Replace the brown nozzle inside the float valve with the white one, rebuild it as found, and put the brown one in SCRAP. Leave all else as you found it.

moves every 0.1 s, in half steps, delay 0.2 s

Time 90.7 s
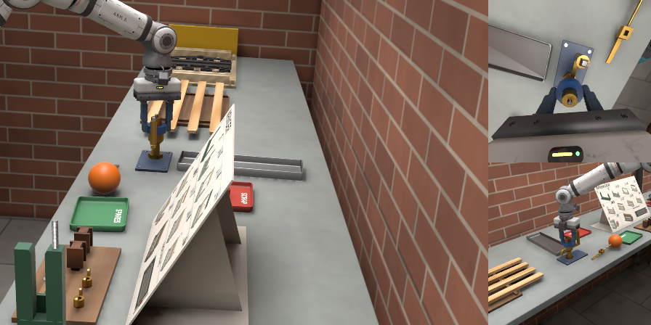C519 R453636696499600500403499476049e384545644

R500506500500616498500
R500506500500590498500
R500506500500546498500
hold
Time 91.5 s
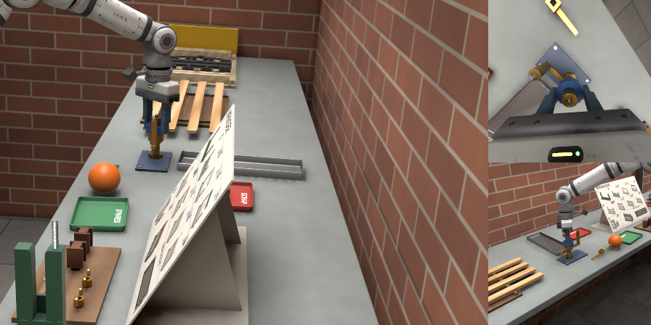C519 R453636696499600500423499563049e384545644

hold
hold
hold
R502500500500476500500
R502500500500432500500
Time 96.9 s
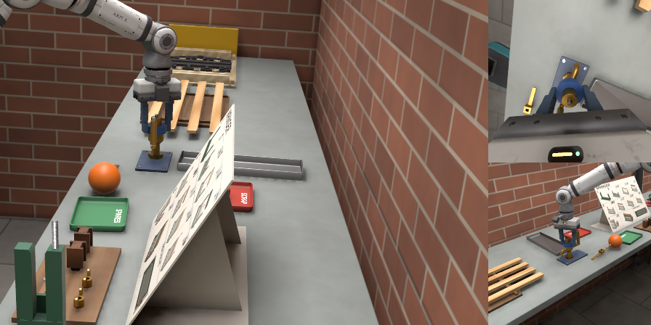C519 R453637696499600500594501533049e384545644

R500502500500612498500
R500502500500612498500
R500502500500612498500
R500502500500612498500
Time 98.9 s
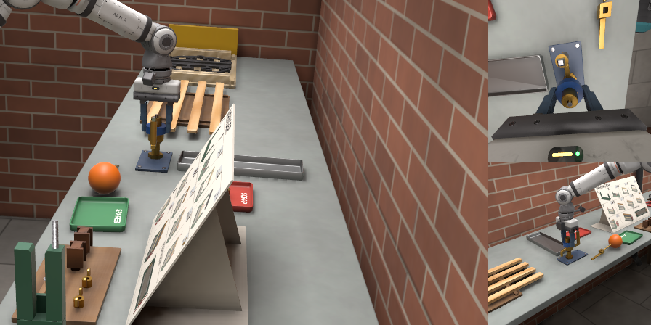C519 R453637696500600500400500507049e384545644

hold
hold
R500502500500504500512
hold
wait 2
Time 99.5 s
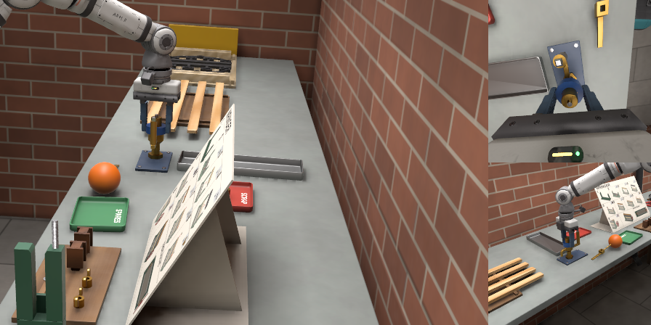C519 R453637696500600500400500510049e384545644

hold
hold
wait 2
R498484500
R498466500
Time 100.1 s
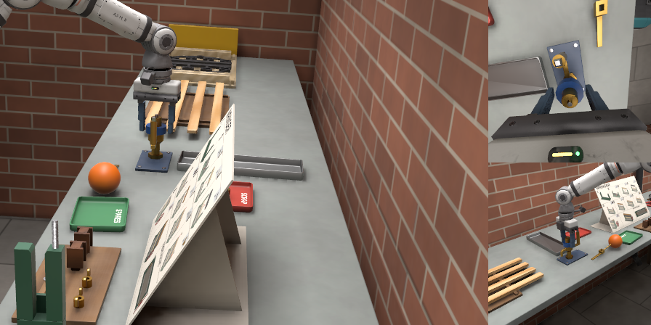C519 R453637696500600500401500511061e384545644

R500452500
R500450500
R499446496498498500500
R492446488496498499477
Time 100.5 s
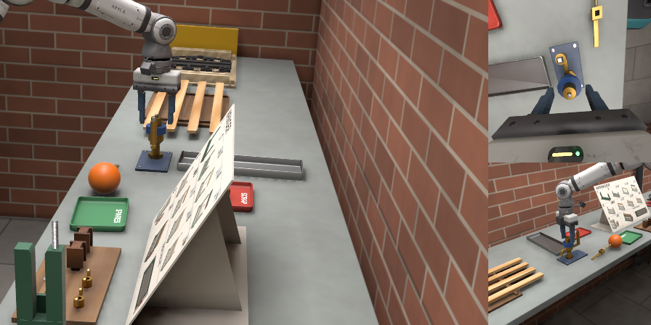C519 R453629696500600500401500511061e383543643

R478454469492496500500
R463470447492494500500
R450494428492494500500
R442516418492494500500
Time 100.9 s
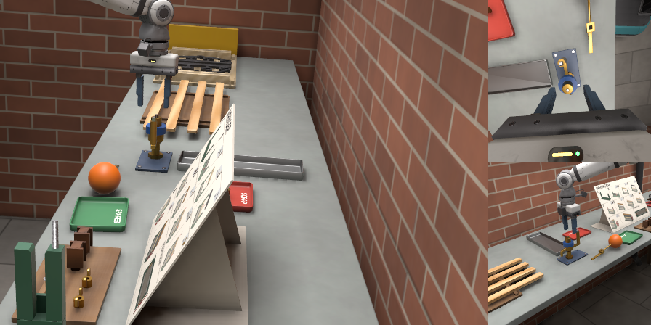C519 R450619692500600496400500509050e379539640

R440534417491494502500
R444544420491496502500
R452554428492494500500
R460562442492494500500
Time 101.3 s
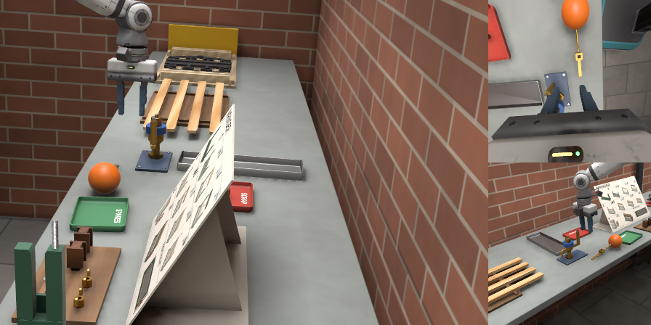C519 R439623675500600491400500505038e370529632

R473558463494496501500
R488546481496498501500
R495530493496498501500
R498516498
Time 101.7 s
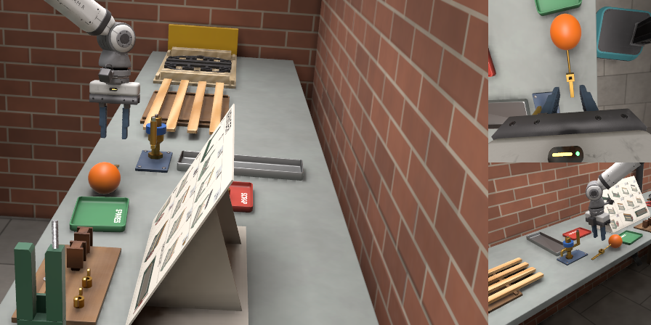C519 R432634665500599486400500501038e367526628

R500508500
R500506500
hold
hold
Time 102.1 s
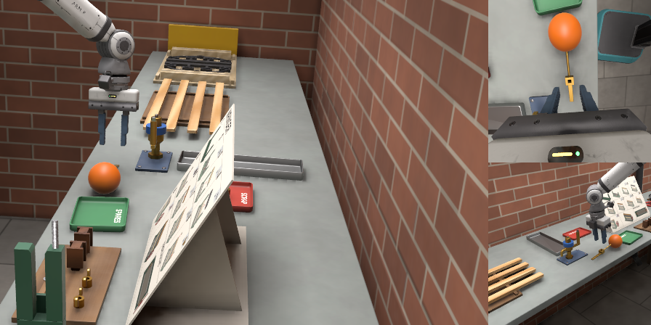C519 R431637664500599485400500501038e368527629

R500502500
hold
R500504500
R500516498
R499532496500498500500
R500548492
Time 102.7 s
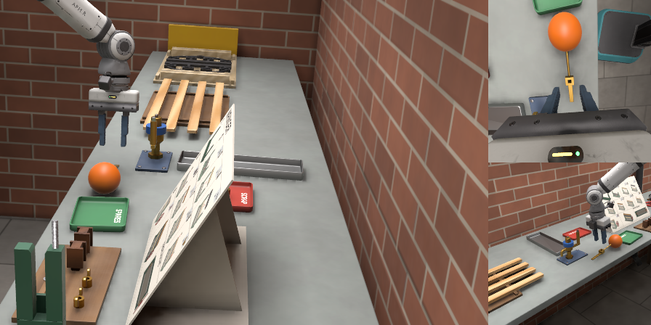C519 R431637664500599485400500501038e368527629

R500554492
R500554492
R499548494
R499538494
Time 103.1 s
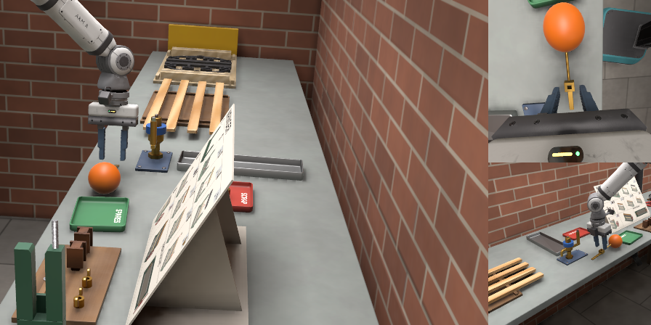C519 R431647663500599485400500500038e371530631

R501526496
R500514498
hold
hold
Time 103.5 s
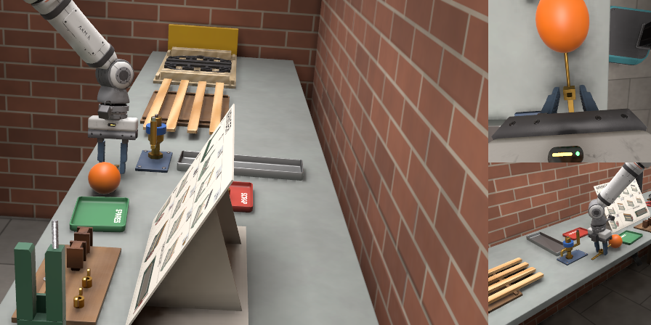C519 R431654662500599485400500500038e375532633

R500502500500500500462
hold
hold
hold
hold
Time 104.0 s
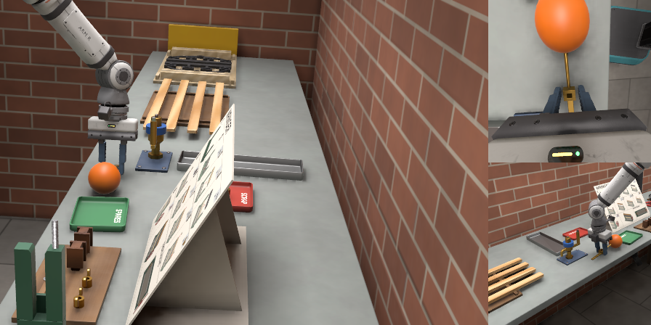C519 R431654662500599485400500500028e375533633

hold
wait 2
R500486502
R500468502
R501446504502500500500
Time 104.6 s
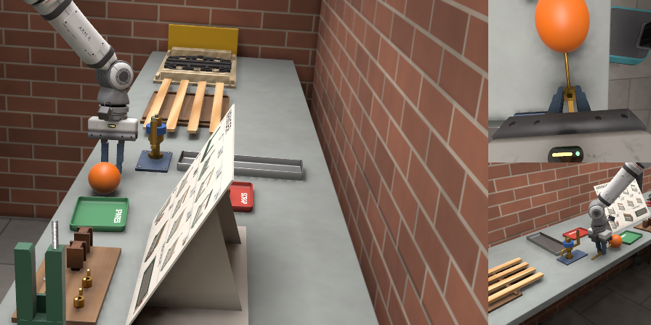C519 R431654662500599485400500500021e375533633

R507428506504500499500
R514414511506500499500
R521408517508500502500
R535412528508500502500
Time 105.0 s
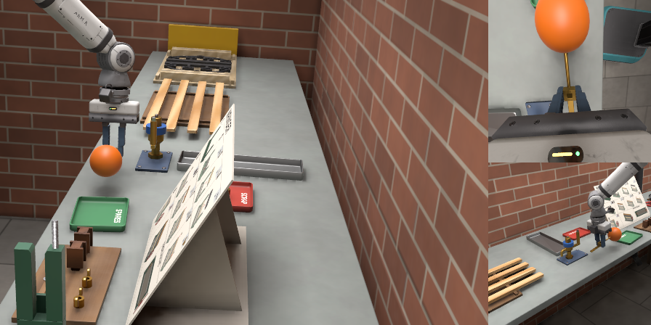C519 R432641663500599487400500500021e371529630

R547422539508500500500
R559436548508500500500
R566452553508500500500
R565474551506500499500
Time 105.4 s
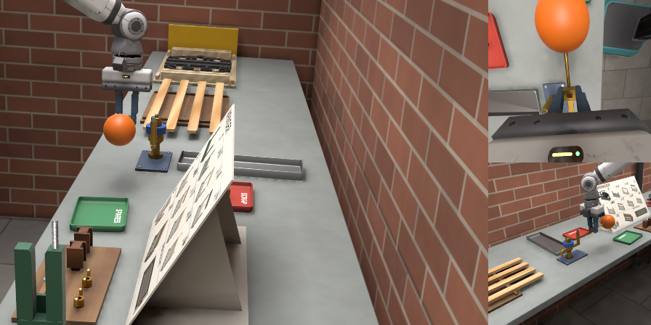C519 R440623670500600493400500500021e368527627

R554494543506500499500
R533512528506500499500
R516524512
R503520503502500498500
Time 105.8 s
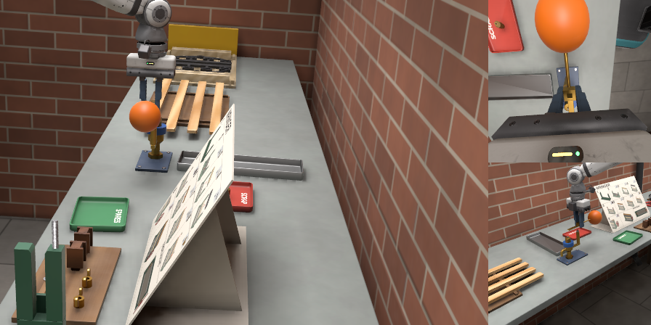C519 R452618680500600498400500500021e376533632

hold
hold
hold
R500510500
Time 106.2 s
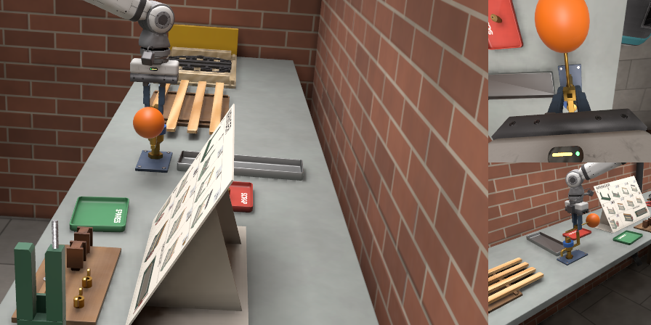C519 R453621680500600500400500500021e378535633

R500520500
R500524500
R500522500
R498514500
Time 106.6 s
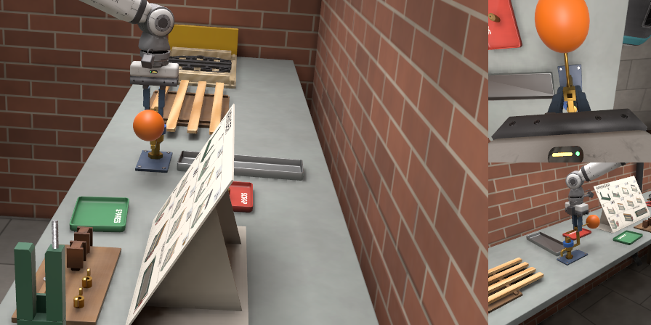C519 R453624680500600500400500500021e379535633

hold
hold
R500512500
R500520500
R500526500
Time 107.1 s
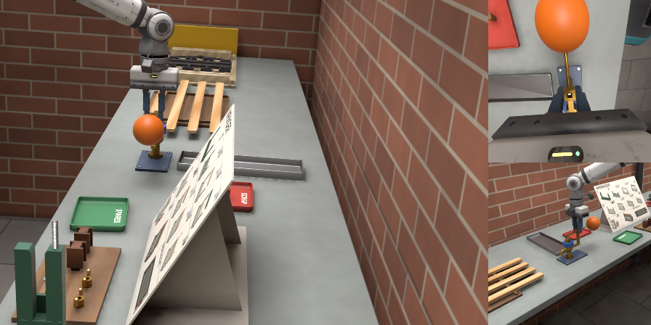C519 R453626680500600500400500500021e379536633

R500532500
R500534500
R500532500
R500522500
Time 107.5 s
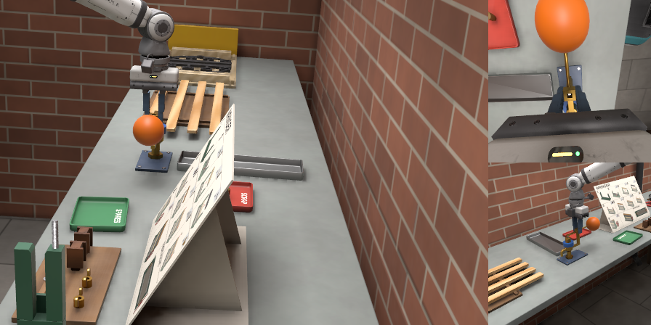C519 R453626680500600500400500500021e380536634

R500512500
R500506500
R500500500
R500498500
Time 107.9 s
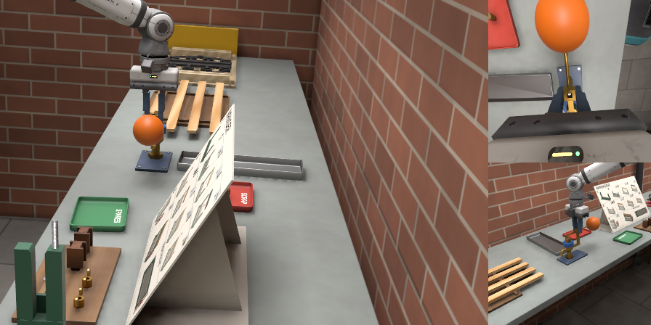C519 R453626680500600500400500500021e379536633

hold
hold
hold
R500514500
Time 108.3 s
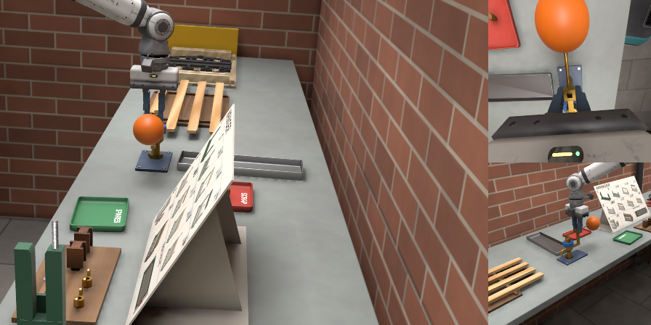C519 R453625680500600500400500500021e379535633

R500526500
R500532500
R500538500
R500540500
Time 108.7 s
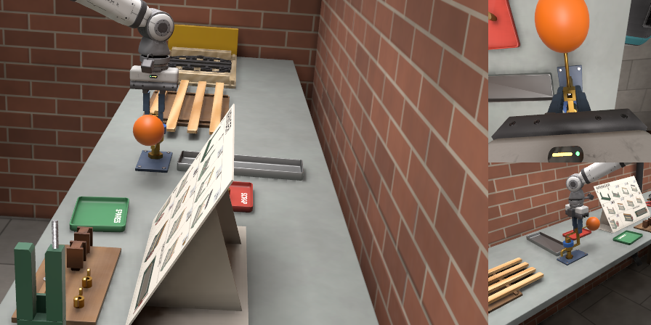C519 R453626680500600500400500500021e379536634

R500536500
R500524502
R500512502
R500504502
R500498502
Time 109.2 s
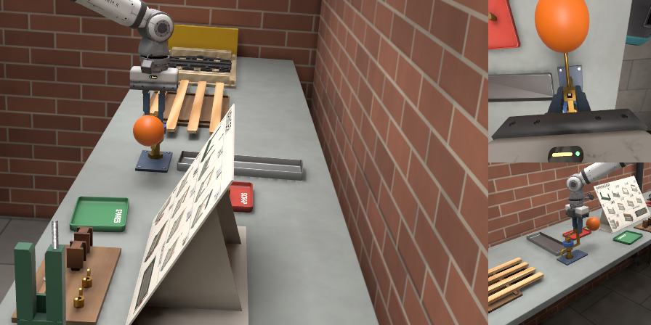C519 R453626680500600500400500500021e379536634

hold
hold
R500498502500500502521
hold
hold
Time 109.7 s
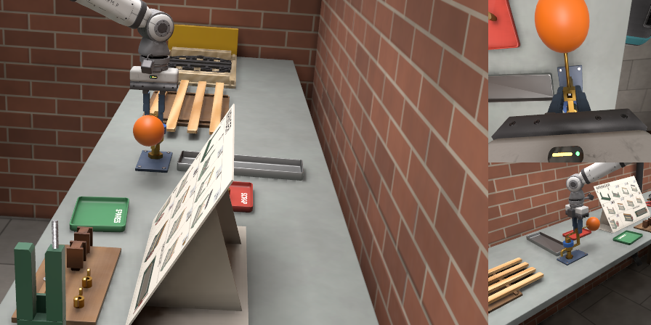C519 R453626680500600500400500500021e379536633

R498498500500500500500
hold
hold
R500500500
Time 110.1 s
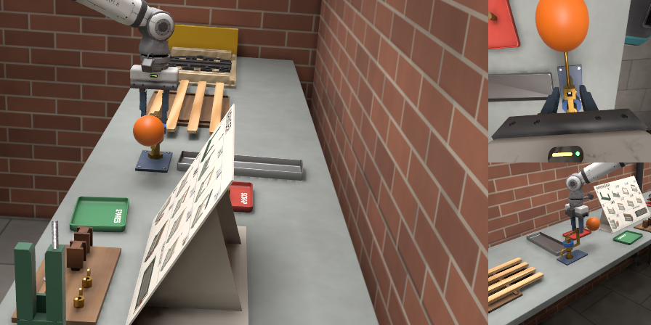C519 R453625680500600500400500500042e379535633

R500484500
R500464500
R500440500
R500424500
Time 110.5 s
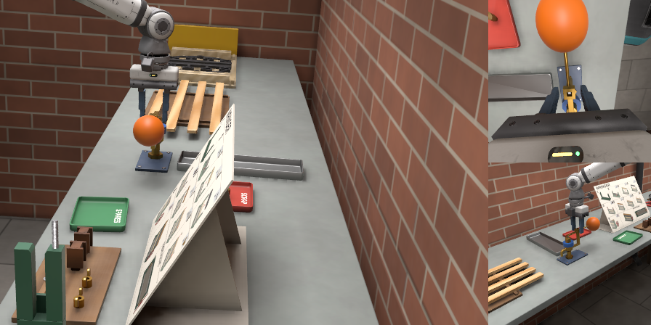C519 R453624680500600500400500500042e379535633

R500416498
R500416498
R500436500
R500458502
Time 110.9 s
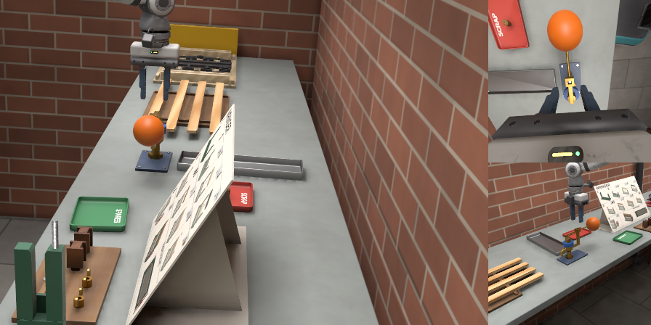C519 R453609680500600500400500500042e376532631

R500480500
hold
hold
hold
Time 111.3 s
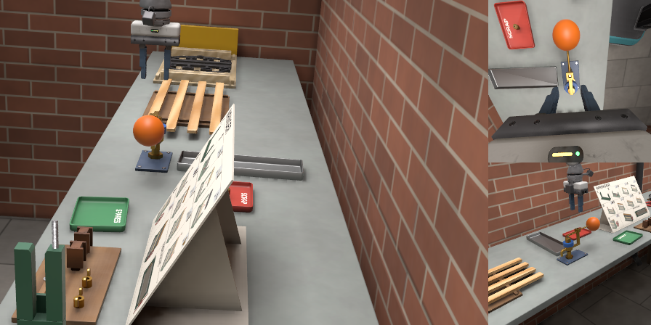C519 R453599680500600500400500500042e375531631

hold
hold
hold
hold
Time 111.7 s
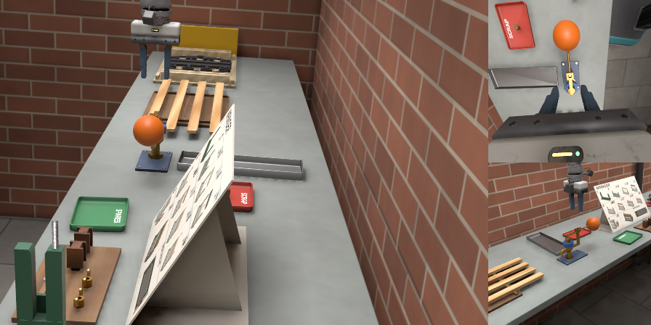C519 R453599680500600500400500500042e375531630

hold
hold
hold
hold
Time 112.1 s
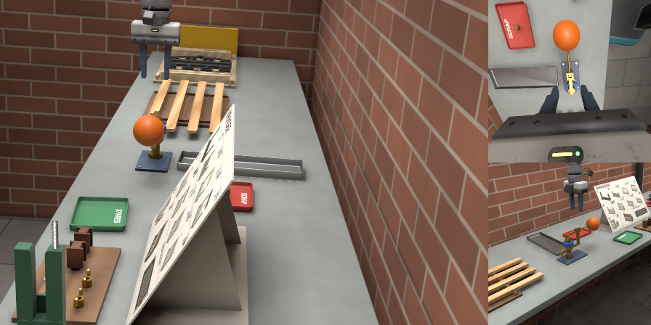C519 R453599680500600500400500500042e375531630

done
